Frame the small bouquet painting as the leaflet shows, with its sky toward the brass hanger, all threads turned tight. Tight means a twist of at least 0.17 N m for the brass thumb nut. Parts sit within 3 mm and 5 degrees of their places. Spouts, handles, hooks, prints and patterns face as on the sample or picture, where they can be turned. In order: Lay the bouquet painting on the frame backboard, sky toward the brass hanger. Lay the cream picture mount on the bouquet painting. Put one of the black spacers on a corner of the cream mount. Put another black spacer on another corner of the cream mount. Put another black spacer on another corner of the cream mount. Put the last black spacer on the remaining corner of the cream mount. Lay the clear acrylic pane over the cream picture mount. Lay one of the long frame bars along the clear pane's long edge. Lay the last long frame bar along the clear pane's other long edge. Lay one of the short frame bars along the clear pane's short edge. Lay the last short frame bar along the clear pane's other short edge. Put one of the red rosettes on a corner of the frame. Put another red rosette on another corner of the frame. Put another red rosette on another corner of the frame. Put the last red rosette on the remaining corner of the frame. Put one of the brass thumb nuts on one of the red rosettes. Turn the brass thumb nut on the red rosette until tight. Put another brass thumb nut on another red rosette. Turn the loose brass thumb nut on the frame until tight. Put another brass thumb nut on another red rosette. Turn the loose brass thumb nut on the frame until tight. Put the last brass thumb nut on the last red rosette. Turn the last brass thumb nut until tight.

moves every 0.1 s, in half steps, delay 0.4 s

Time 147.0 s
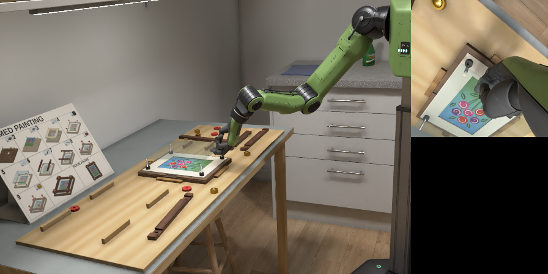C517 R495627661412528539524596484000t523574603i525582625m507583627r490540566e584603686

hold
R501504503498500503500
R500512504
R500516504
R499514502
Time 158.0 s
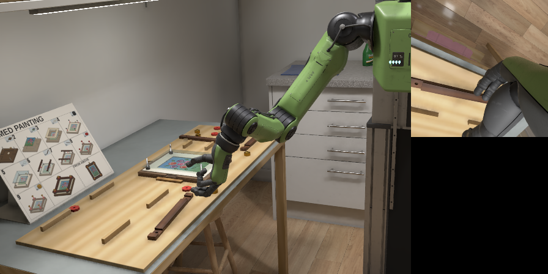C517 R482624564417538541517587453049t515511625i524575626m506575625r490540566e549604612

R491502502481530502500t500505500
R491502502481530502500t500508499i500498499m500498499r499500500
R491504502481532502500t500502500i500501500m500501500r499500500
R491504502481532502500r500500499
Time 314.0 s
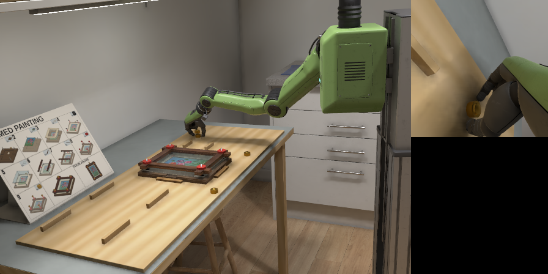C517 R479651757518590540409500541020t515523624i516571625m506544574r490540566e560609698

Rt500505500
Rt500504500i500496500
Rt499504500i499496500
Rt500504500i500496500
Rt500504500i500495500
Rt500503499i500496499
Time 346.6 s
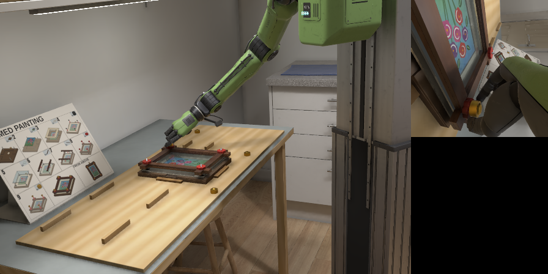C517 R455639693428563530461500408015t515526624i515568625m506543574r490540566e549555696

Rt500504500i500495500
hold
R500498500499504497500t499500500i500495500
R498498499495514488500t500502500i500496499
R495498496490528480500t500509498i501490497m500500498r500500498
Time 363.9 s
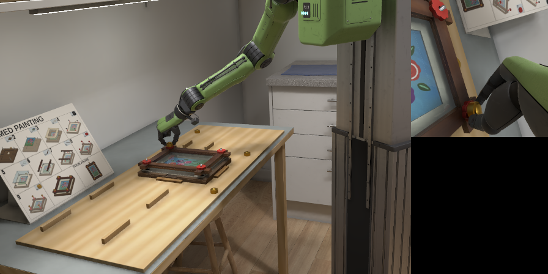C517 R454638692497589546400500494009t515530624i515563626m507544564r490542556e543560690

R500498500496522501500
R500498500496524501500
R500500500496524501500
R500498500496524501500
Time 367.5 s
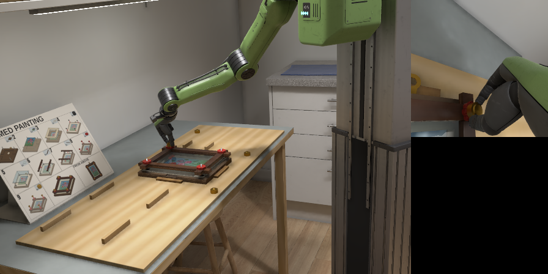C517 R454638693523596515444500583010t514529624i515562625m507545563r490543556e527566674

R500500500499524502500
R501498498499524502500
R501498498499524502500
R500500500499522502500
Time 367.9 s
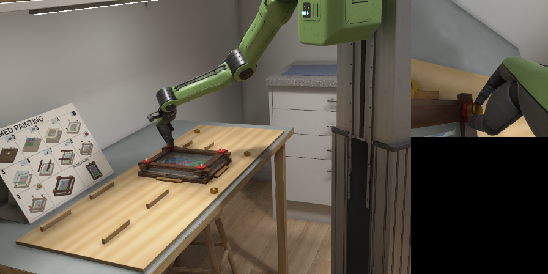C517 R454638693522597511456500590010t514529624i515562625m507545563r490543556e524565672

R501498498499514502500t507521493
hold
hold
R501498498500510500500
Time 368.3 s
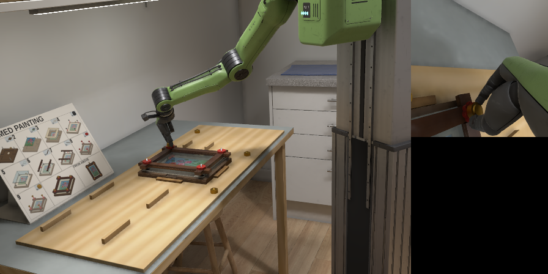C517 R454638693522597506472500596010t513529624i515562625m507545563r490543556e520565669

R501498498499520502500
R499500497499524502500t508522493i503481493
R499498497499524502500
R496498499499524502500
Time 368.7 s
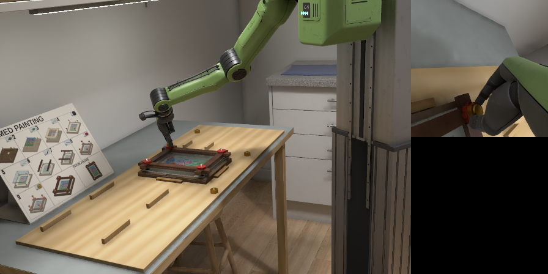C517 R454638693522597505476500597010t513529624i515562625m507545563r490543556e519565668

R496498501499524502500
R496498501499524502500
R496498499501522503500
R496498499501514503500
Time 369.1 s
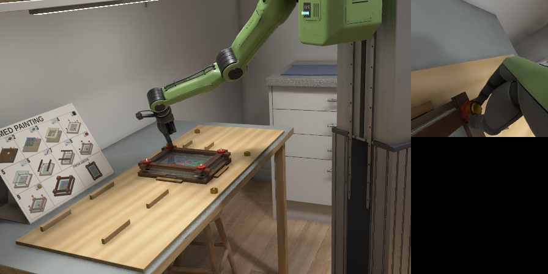C517 R455638693521598501493500600008t514530624i515562625m507545563r490543556e515563665

hold
Rt510521493
hold
R496498501499502502500
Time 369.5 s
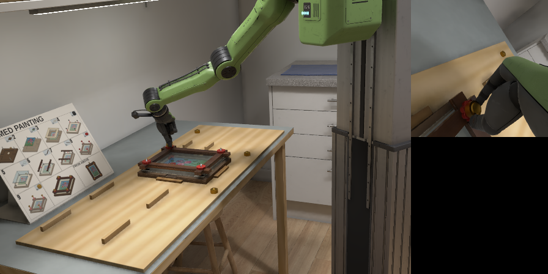C517 R455638693520598498510500600008t513530624i515562625m507545563r490543556e511561662

R496498501499508502500
R494498500499516502500
R494498500501518504500
R496498501501518504500
R496498501501520504500
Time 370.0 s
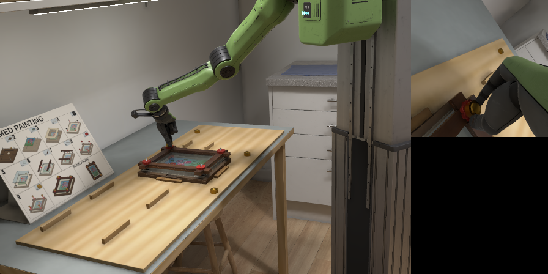C517 R455638693520598498513500599008t513530624i515561625m507545563r490543556e510561662

R496498501501518504500
R496498501501512504500t512521493i503482494
hold
hold
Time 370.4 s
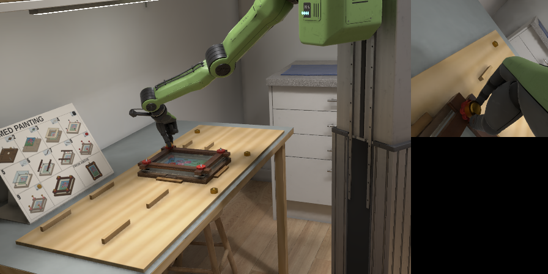C517 R455638693517598495526500596009t512530624i515562625m507545563r490543556e506558659

R498498499
R498498499500500500500
hold
R498500499500496500500t505516495i502486495
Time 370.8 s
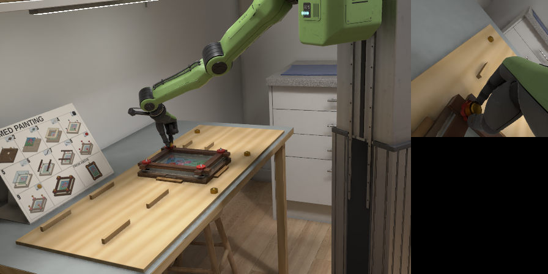C517 R454638693516599495531500595009t516530624i515562625m507545563r490543556e504557658

R496500499499478497500t502506499i501495499
R496500499498458493500t500499500i500501500
R496500499498436493500t500497500i500502500
R496500499500420494500t500496500i500503500
R501500498500412492500t500496500i500503500
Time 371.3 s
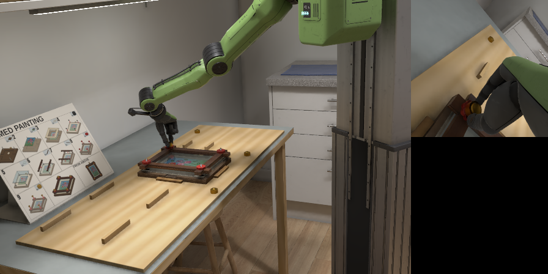C517 R454638693516599496528500596009t516530624i515563626m507545563r490543556e507559660

R502502494503412490500t499496500i500504500m500498503r500498504
R500502494505412489500t499499500i500502500m499499506r500497506
R498502493507420490500r500498507
R500502494506450495500t499501500m499500506r500499506
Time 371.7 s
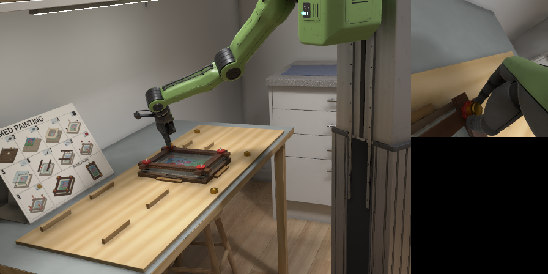C517 R454638693522597505477500597015t517526625i515566626m507545563r490543556e521565670

R501502498503482499500m500500502r500500504
Rm500500502r500500503
Rm500500502
R499500497
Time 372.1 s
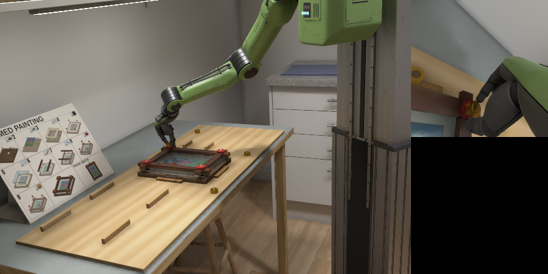C517 R454638693521595523426500567017t516524625i515569626m506544568r490541562e532565678

Rm500500502
Rt500506500i500493500m500500503
hold
Rt500506500i500493500
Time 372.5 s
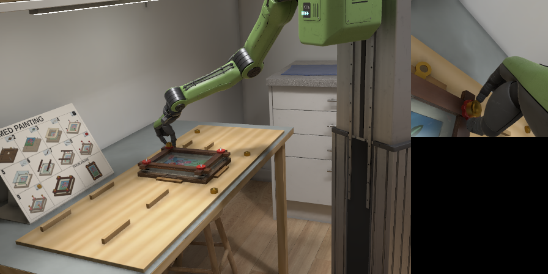C517 R454638693520595524423500564017t515525625i515569626m506543571r490540566e532565678

Rt500501500i500496499
R502500501500502500500t500508498i501489497m500500499r500500499
R502500501499506502500t501515495i503482494m500500497r500500497
R500500500499508502500t502521493i504477492
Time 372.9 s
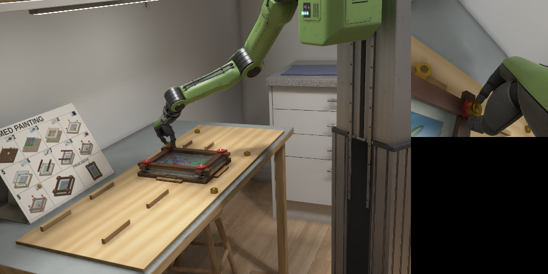C517 R454638693520595524424500565011t515529625i515565626m506543574r490541566e532565678

R500500500497512501500m500500497r500500497
R501500498497514501500m500500497r500500497
R501500498497514501500m500500497
R500500500497514501500t502520493m500500497r500500497
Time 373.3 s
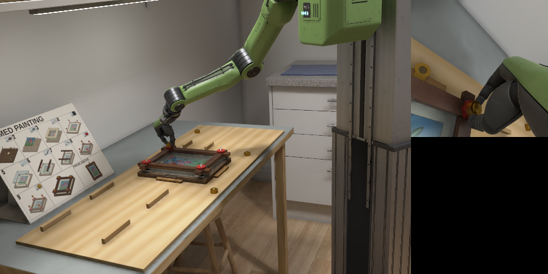C517 R454638693520595523426500567009t515530624i515563626m506543572r490541564e531565678

R502500501497514501500
R503498499499516502500t503518495i503481494m500500497r500501497
R503500499499516502500t503511497i502487496m500500497r500501497
R500500500497514501500t503513496i502485495m500500497
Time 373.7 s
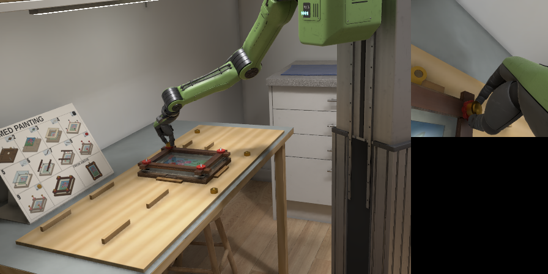C517 R454638693521596519433500575008t514530624i515563626m506544569r490541560e529565676

R501500498499514502500t504516495i502483494m500500497r500501498
R503500499499516502500t505519494i502482494m500501498
R503500499499516502500t506520494i503480493m500501498r500501499
R503498499500516500500t506521493i503479492
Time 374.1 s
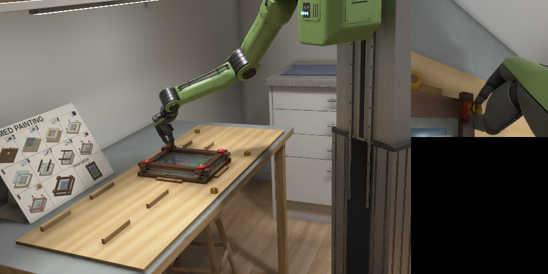C517 R454638693522596516442500582009t513529624i516562626m506544565r490542557e528566674

R503498499500516500500r500501500
R501500498499512502500
hold
hold
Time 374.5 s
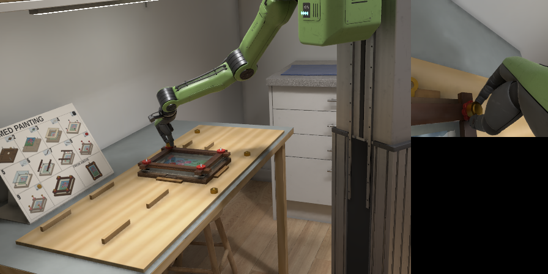C517 R454638693522597512452500588009t513530624i516562626m506545563r490543556e525566673

R501498498500510500500t508521493
R501498498499520502500
R500498500499524502500
R501498498499524502500
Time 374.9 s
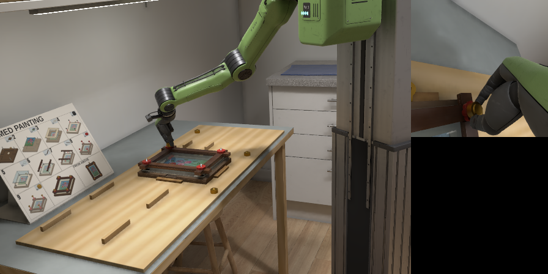C517 R454638693522597511456500590008t512530624i515562626m507545563r490543556e524566672

R503498499499524502500t510521493i503480493
R503498499499524502500
R503498499499526502500
R501498498499524502500
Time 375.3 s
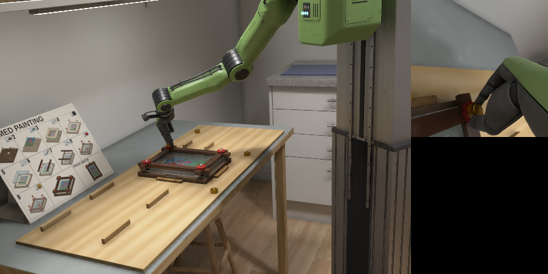C517 R454638693522597507470500596008t511530624i515562625m507545563r490543556e521565669

R501498498500514500500t511521493i503480493
R501498498500506500500
hold
hold
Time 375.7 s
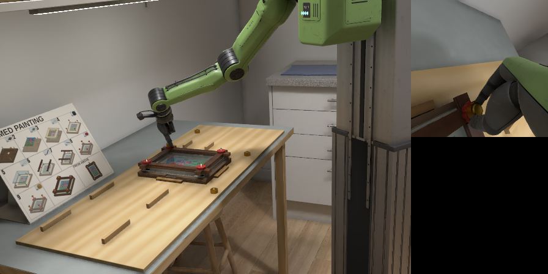C517 R454638693521598503487500599009t511530624i515562626m507545563r490543556e517564666

R501500498500510500500t512521493i503481493
R501500498499520502500
R501498498499526502500
R501498498499526502500
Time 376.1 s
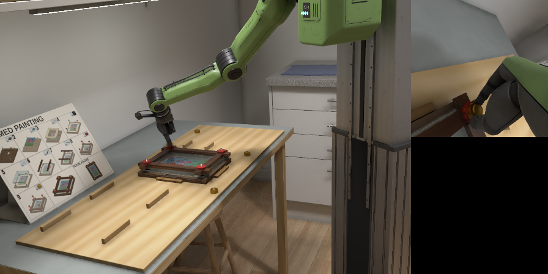C517 R454638693521598502489500599009t512530624i515562626m507545563r490543556e516564666

R503500499499524502500
R503498499501524503500t512522492
R503498499501526503500
R499498497501524504500
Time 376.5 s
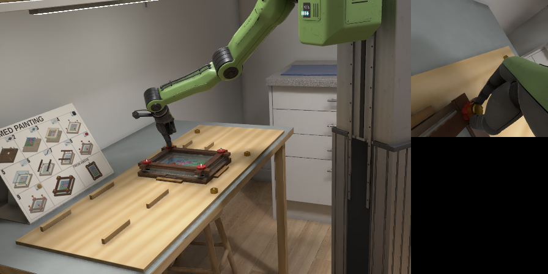C517 R454638693520598499505500600009t512530624i515562626m507545563r490543556e512562663

hold
R493498502499504502500
R493498502
hold
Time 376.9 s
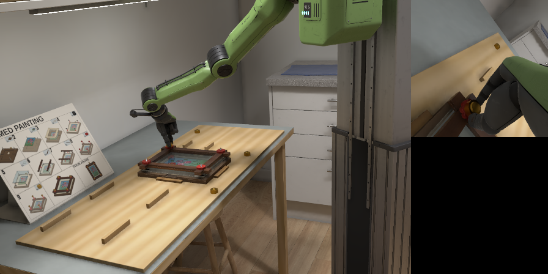C517 R455638693518598496522500597007t516532624i515562625m507545563r490543556e507559660

Rt507515495i502486495
R493498502499498502500t502505499i500495499
R491498501499494502500t500499500i500501500
R491496501500484500500t501498500i500502500
R494494500499470496500t501497500i500503500
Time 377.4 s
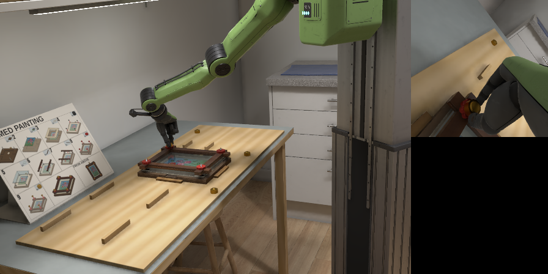C517 R455638693518598496524500597007t516532624i515562625m507545563r490543556e507559659

R496490501500452494500t501496500i500503500
R498488499500438492500t500494500i500505499m500499505r500498504
R501488496500434492500t500496500m500498507r500497506
R499488496503434490500i500502499m500498508r500497507
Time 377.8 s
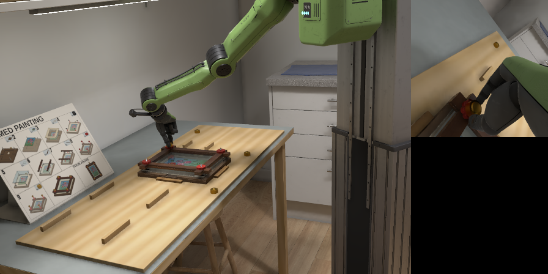C517 R454638693519598497516500599011t515529624i515566626m507545563r490543556e510561662

R499488496505432491500m500500506r500499506
R497490495505436491500m500501504r500500504
R499496496504462493500m500500502r500500503
R501500498501488498500m500500502
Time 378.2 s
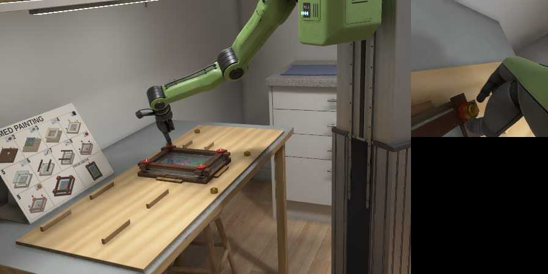C517 R454635693524597508471500596018t515524624i515571625m507543568r490541560e522565671

hold
R498500499500500500500
hold
hold
